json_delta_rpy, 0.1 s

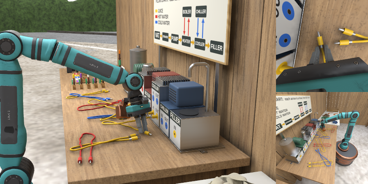R 630 -145 15, 12 -28 -95, -92 -39 0, 18. Base. Camera 173 -1426 536, 31 92 -24, 95 -32 -1

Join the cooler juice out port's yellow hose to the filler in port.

{"arm": {"position": {"x": -0.3, "y": -0.2, "z": -0.2}, "grip": 0.00}}
